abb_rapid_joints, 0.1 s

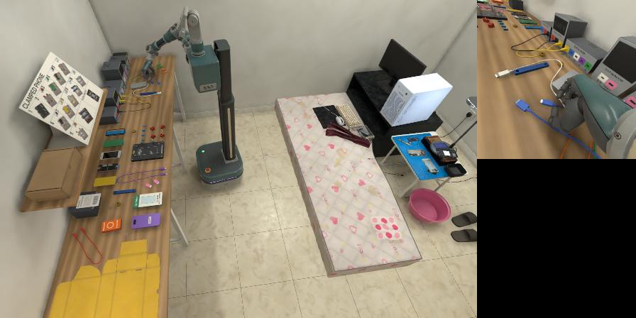R joints 63 83 -100 63 -20 61 103, 410 -494 29, -14 38 -91, 87 49 7, 10, tips 17 29 107, 18 65 108, 6 44 75, -10 40 66, -22 39 60. Torso joints 700. Base. Camera 194 1417 1305, -15 -58 -80, -96 27 -1
MoveAbsJ [63.4,82.8,-99.9,63.1,-19.9,60.5,103.3], vmax, fine, tool0;
g_MoveTo 10.2;
Set_thumb [17.2,29.1,106.9];
Set_index [17.6,64.9,108.0];
Set_middle [6.0,43.7,74.8];
Set_ring [-10.0,39.9,66.0];
Set_little [-21.6,38.8,59.5];
Set_torso [700.2];
Set_base [0.0,0.0,0.0];

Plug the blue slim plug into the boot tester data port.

MoveAbsJ [62.5,80.2,-99.9,61.0,-19.9,62.8,100.6], vmax, fine, tool0;
g_MoveTo 10.4;
Set_thumb [17.1,29.3,106.9];
Set_index [17.6,64.6,107.9];
Set_middle [6.0,43.9,75.0];
Set_ring [-10.1,39.8,66.0];
Set_little [-21.0,39.6,59.1];
